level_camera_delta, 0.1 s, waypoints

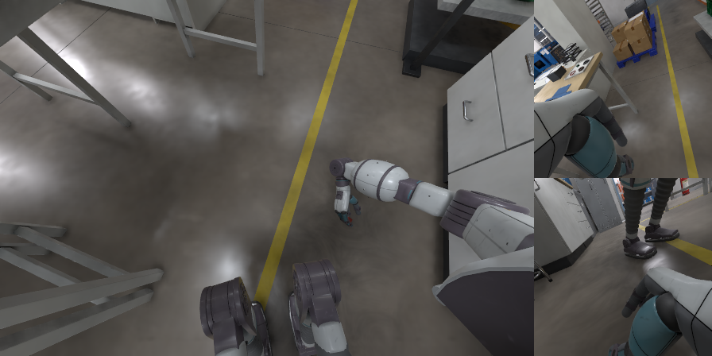R 412 854 130, 61 60 -52, -65 0 -76, 30, tips 21 23 153, 22 93 155, 9 54 93. L 139 9 317, 0 100 0, 15 0 -99, 7, tips 21 -39 153, 23 -78 155, 9 -55 93. Base. Head -12 69. Camera 930, 0 93 36, 100 0 0

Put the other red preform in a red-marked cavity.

R496537504500500501501t500500500i499500500m500501500 L500500500501502500500t500500500i500500500m500500500 B500500501 E500500
